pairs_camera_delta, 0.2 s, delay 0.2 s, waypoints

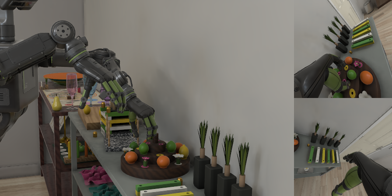R -125 23 1232, -1 98 20, 97 5 -24, 96, tips 15 -12 123, 21 106 124, 4 106 125, -13 107 122, -28 104 102. L -14 135 1612, 13 96 24, -77 -5 63, 46, tips 15 -16 124, 24 -77 125, 6 -77 125, -10 -41 64, -22 -40 58. Base. Camera 580, 1 -98 -19

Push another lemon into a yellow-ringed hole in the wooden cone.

R: position x=+0 y=+0 z=+1 rotation rx=-0.2 ry=-0.3 rz=-0.3 | L: position x=-20 y=-68 z=+53 rotation rx=+0.0 ry=-4.0 rz=-0.8 grip=+1 thumb thumb_x=+0 thumb_y=+0 thumb_z=+0 index index_x=+0 index_y=-1 index_z=+0 middle middle_x=+0 middle_y=+0 middle_z=+0 ring ring_x=+0 ring_y=+1 ring_z=+1 little little_x=+1 little_y=+0 little_z=+2 | base forward=+0 left=-1 turn_left=+0.0
